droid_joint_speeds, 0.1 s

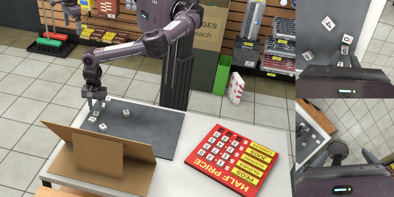R joints -38 142 53 107 -77 36 150, 462 -203 331, 0 0 -100, 0 -100 0, 110. L joints 88 19 -110 73 -70 4 8, 544 106 56, 0 0 -100, 68 -73 -1, 34. Torso joints 774. Base. Camera 1157 1171 1084, -52 -59 -62, -77 63 5

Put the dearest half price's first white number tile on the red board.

[0.00, 0.00, 0.00, 0.00, 0.00, 0.00, 0.00, 0.00, -0.02, -0.03, -0.01, -0.04, 0.02, 0.00, -0.01, 0.69, 0.000, 0.000, 0.000, 0.00]
